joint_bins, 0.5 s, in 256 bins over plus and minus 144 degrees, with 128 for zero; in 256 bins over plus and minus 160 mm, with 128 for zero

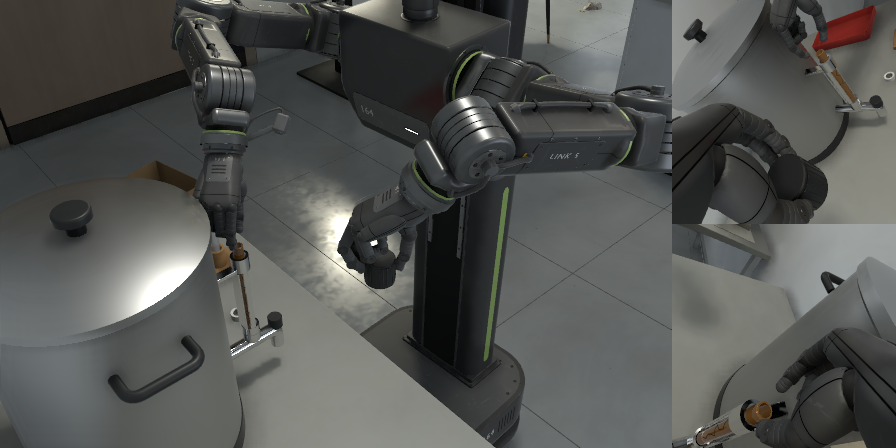R joints 110 7 -99 78 91 -55 34, 559 118 288, 0 0 -100, 75 66 0, 16, tips 13 20 104, 13 59 106, 5 37 62, -8 34 55, -18 33 50. L joints 135 71 -119 91 123 -71 -31, 503 352 342, 0 0 -100, -66 75 0, 31, tips 13 -17 104, 20 -60 105, 5 -61 105, -9 -36 47, -18 -35 43. Torso joints 686. Base. Camera 957 815 875, -52 -62 -59, -74 67 -4

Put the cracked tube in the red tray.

127 128 127 129 126 129 129 48 128 128 128 128 128 128 128 128 128 128 128 128 128 128 128 128 128 128 128 128 128 128 51 128 128 128 128 128 128 128 128 128 128 128 128 128 128 128 128 128 128 128
